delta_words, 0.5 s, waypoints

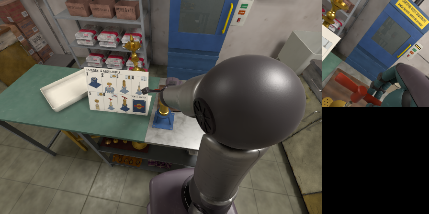R 47 528 513, 5 94 33, 15 -33 93, 11, tips 15 33 124, 24 59 125, 6 59 125, -10 42 56, -22 42 51. Base. Head -6 52. Camera 810, 0 79 62, 100 0 0

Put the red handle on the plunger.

R down 20 near 1 tipnear 3 ccw 2 close 11t502512497i499494498m500494497r501500500l500500500 B500500500 E503500
